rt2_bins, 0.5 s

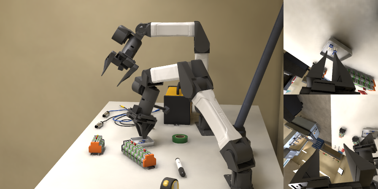R 466 -279 232, 49 57 -65, -81 4 -58, 75. L 341 -133 33, 37 2 -93, -54 82 -19, 21. Camera 434 1642 630, -5 -97 -24, -100 5 -1

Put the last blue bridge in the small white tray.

0 128 128 128 128 128 128 0 139 155 200 112 112 124 102
